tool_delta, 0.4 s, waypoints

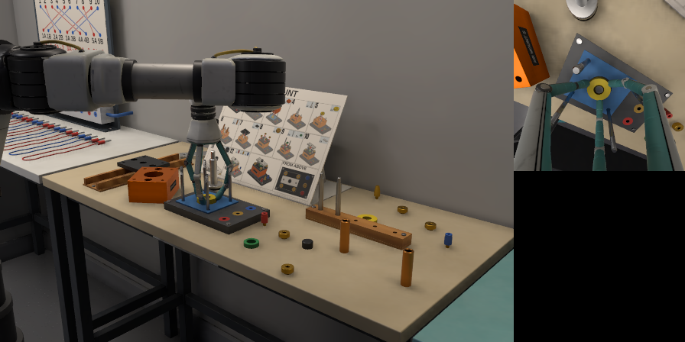R -130 497 1330, 0 100 0, 73 0 -68, 40, tips 0 -28 199, 22 13 199, -22 14 199. Base. Camera 532, 0 31 95, 100 1 0

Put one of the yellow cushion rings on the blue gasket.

R500500503500500500506t500496500i504502500m497502500 B500499501
